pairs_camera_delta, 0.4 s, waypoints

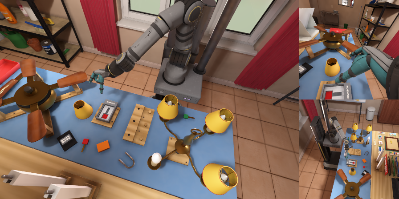R -265 -66 675, -43 79 43, -73 -59 34, 55, tips 13 -6 105, 13 85 105, 5 37 62. Base. Camera 1511, 6 -55 -83

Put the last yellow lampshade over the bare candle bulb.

position x=-88 y=+54 z=+70 rotation rx=-1.3 ry=+2.8 rz=+6.3 grip=+1 thumb thumb_x=+0 thumb_y=-1 thumb_z=+0 index index_x=+0 index_y=+0 index_z=+0 middle middle_x=+0 middle_y=+0 middle_z=-1 | base forward=+0 left=+0 turn_left=+0.0
